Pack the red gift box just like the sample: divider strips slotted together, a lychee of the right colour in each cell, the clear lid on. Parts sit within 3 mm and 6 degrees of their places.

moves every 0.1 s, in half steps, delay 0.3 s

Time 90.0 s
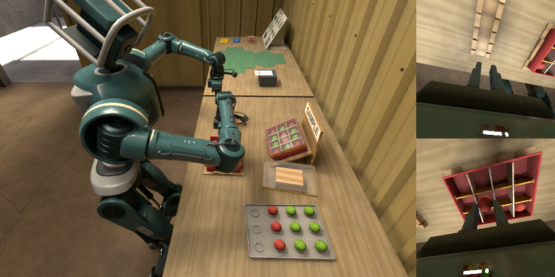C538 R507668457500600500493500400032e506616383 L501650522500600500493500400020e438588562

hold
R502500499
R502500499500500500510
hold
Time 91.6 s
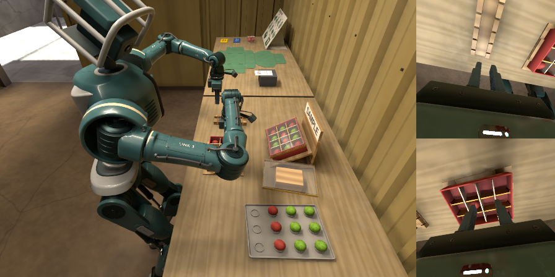C538 R516658441501600500493500400045e507611367 L501650522500600499493499400020e438588562

R548500402
R548502402
R548500402
R548500402
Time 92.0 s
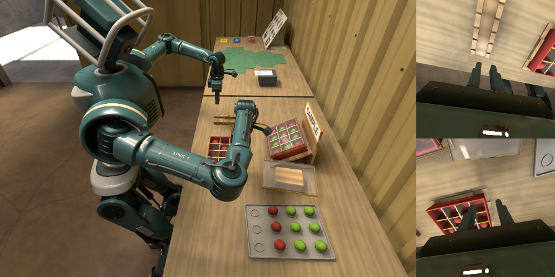C538 R526658420500600500493500400045e504609349 L501650522500600499493499400020e438588562

R548500402500500500503
R548500402e471486450
R547504405e474486458
R544522414e477494467
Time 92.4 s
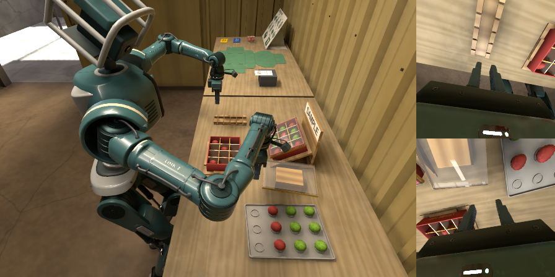C538 R537658399500600500493500400045e497607335 L501650522500600499493499400020e438588562

R535542426
R521550453
R510546480
R503528497
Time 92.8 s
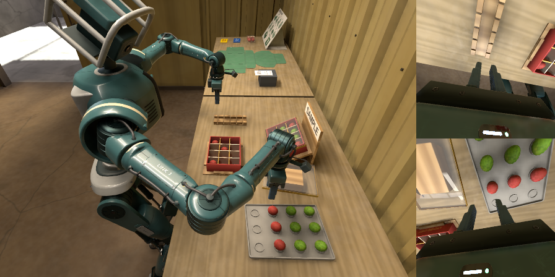C538 R546662380500600500493500400048e492606328 L501650522500600500493500400020e438588562

hold
hold
hold
R501516502
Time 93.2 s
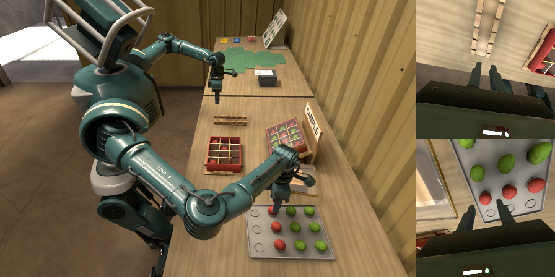C538 R547669378500600500493500400048e492608328 L501650522500600500493500400020e438588562

R499530503
R498536501
R498532501
R500520500
hold
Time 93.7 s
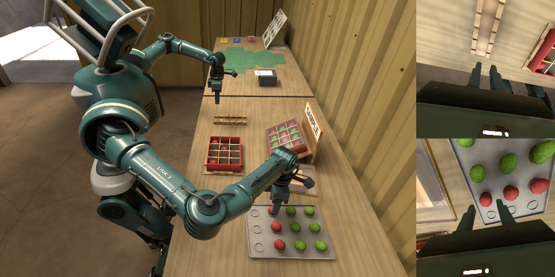C538 R547673378500600500493500400048e491610328 L501650522500600500493500400020e438588562

hold
R500500500500502500482
hold
R500500500500500500500
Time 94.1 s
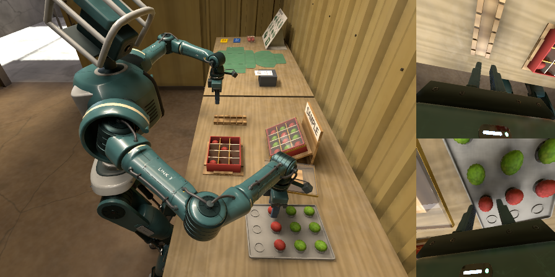C538 R547676378500600500493500400048e491611329 L501650522500600500493500400020e438588562

hold
hold
hold
R500478500
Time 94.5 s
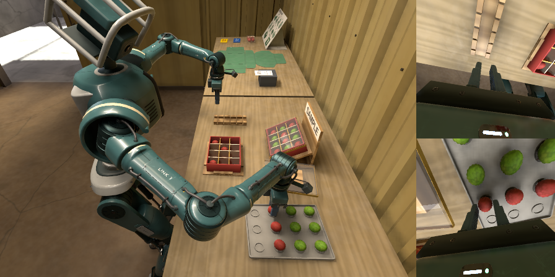C538 R547676378500600500492500400032e491611329 L501650522500600500493500400020e438588562

R499454503
R492428515
R484416530
R468434557e513476508
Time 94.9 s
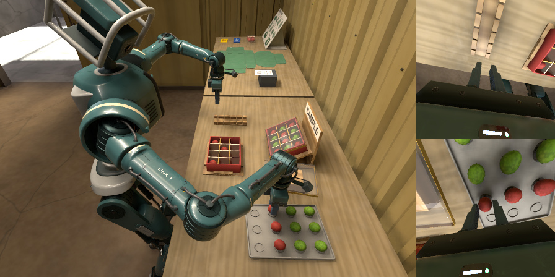C538 R547671378500600500492500400032e491610328 L501650522500600500493500400020e438588562

R452464579
R445486591
R445496596
R445500596
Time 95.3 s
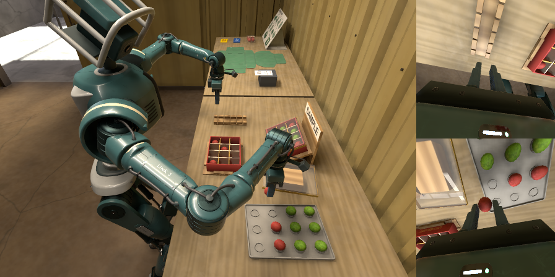C538 R540658389500600500492500400032e494606330 L501650522500600500493500400020e438588562

R443500596
R443500596e530506562
R443500598500498500500
R445500597
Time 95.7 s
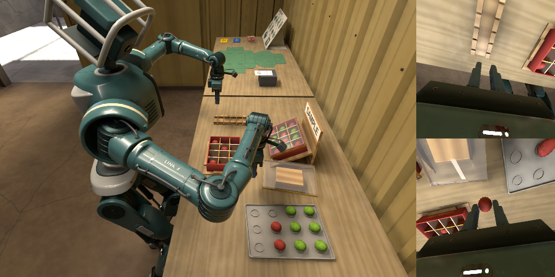C538 R528658410500600500492500400032e500609341 L501650522500600500493500400020e438588562

R443502596500500500500
R442506594
R447514589
R462534565
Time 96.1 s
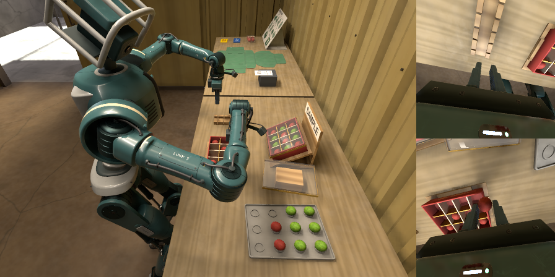C538 R516658431500600500492500400032e506610357 L501650522500600500493500400020e438588562

R479552538
R490554516
R497542503
R500524500
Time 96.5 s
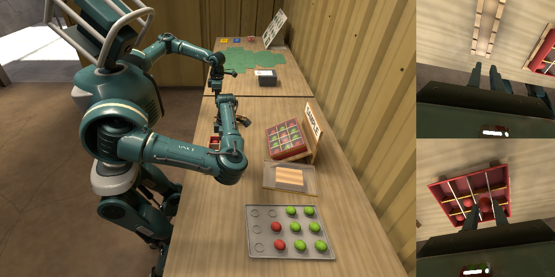C538 R507665445500600499492499400032e507616371 L501650522500600500493500400020e438588562

hold
hold
hold
R500500500499500498510
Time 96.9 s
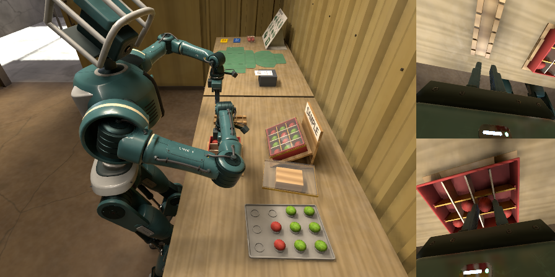C538 R507670446500600500492500400032e506618371 L501650522500600500493500400020e438588562

hold
hold
hold
R499486498
R499466498e508478498
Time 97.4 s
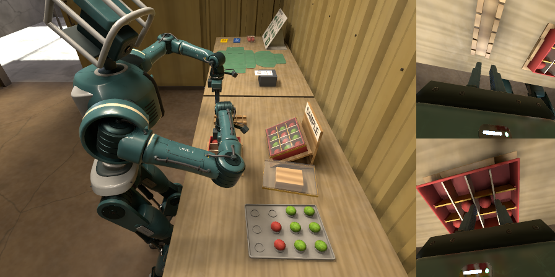C538 R507670446500600500492500400042e506618371 L501650522500600500493500400020e438588562

R509448482
R523440455
R537452425501500502500
R544476408
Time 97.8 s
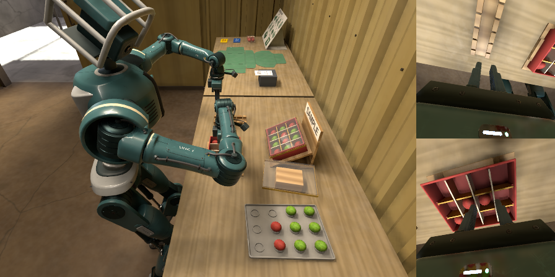C538 R507664444501600500492500400042e507615370 L501650522500600500493499400020e438588562

R546494401501500502503
R547500399
R549502398e469484416
R547502399e467480422
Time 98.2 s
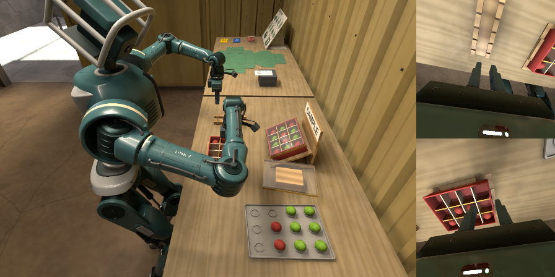C538 R516657426500600500493500400045e505611352 L501650522500600500493499400020e438588562

R547500399
R549500398
R549500398
R549500398
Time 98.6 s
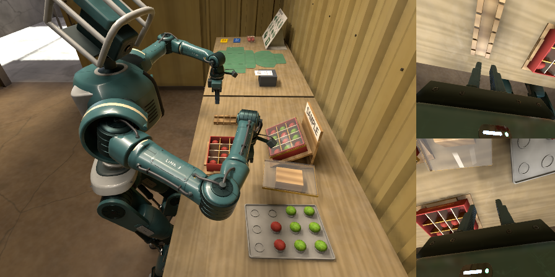C538 R527658404500600500493500400045e497607335 L501650522500600500493499400020e438588562

R547500399500500500503
R547500399
R545512406
R543532413
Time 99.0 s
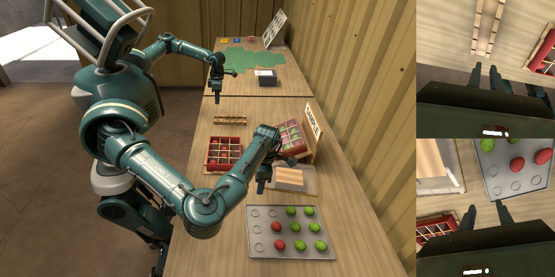C538 R537658382500600500493500400045e489605324 L501650522500600500493499400020e438588562

R531546433e488502489
R516552465
R505540490
R500522500
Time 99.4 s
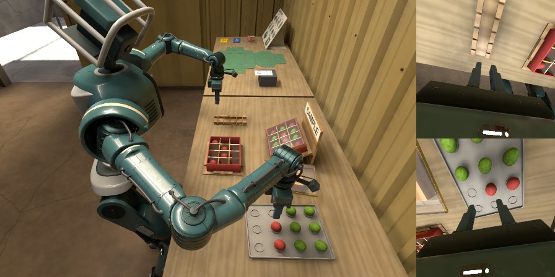C538 R546663364500600500493500400048e485605320 L501650522500600500493500400020e438588562

R500504500
hold
R500500500500502500500
R500500500
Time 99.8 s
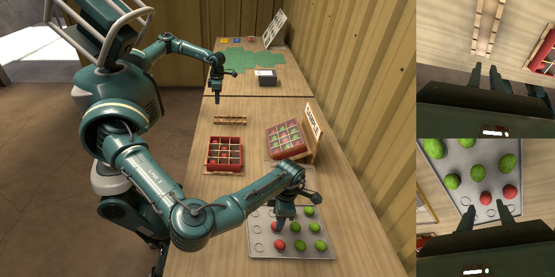C538 R547669363500600500493500400048e485606320 L501650522500600500493500400020e438588562

hold
R500508500
R500522500
R500532500
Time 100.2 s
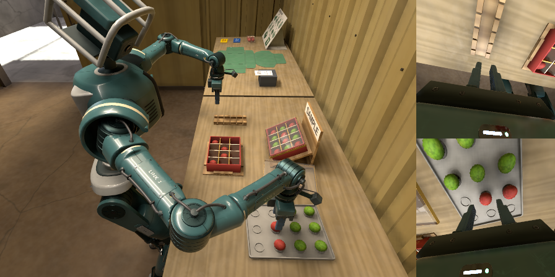C538 R547669363500600500492500400048e485606320 L501650522500600500493500400020e438588562

R500534500
R500526500
hold
R500502500
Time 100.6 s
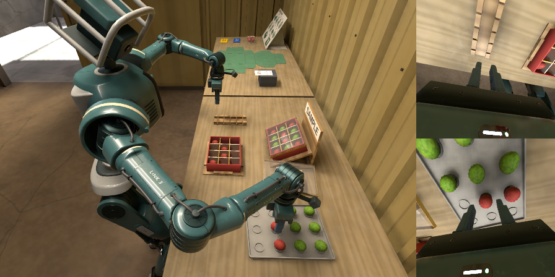C538 R547674363500600500492500400048e485608321 L501650522500600500493500400020e438588562

R500500500500500500482
hold
hold
hold
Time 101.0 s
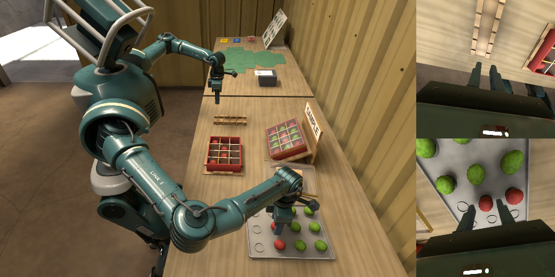C538 R547676363500600500492500400043e485609321 L501650522500600500493500400020e438588562

hold
hold
R500480500
R501456502
R497430511
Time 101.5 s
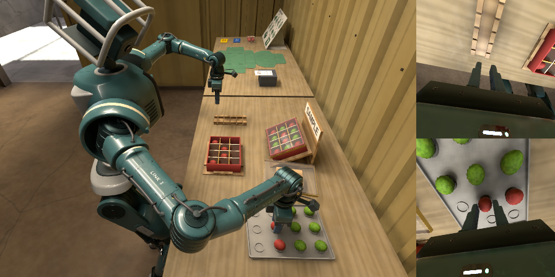C538 R547676362500600500492500400032e485609321 L501650522500600500493500400020e438588562

R494420527
R486432555
R480458582e527490525
R477482598e535498537
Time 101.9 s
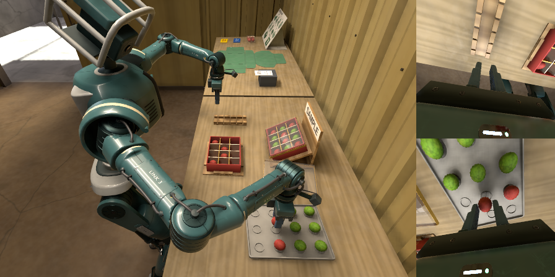C538 R546665364500600500492500400032e486605321 L501650522500600500493500400020e438588562

R474494603e537506545
R474500603500498500500e537510549
R474500603
R474500601
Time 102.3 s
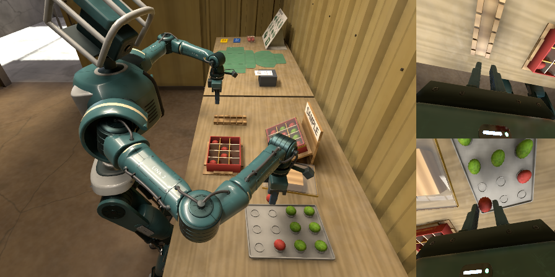C538 R542657382500600500492500400032e492605328 L501650522500600500493500400020e438588562

R472500603
R472500603
R474500601
R476500600e529500577
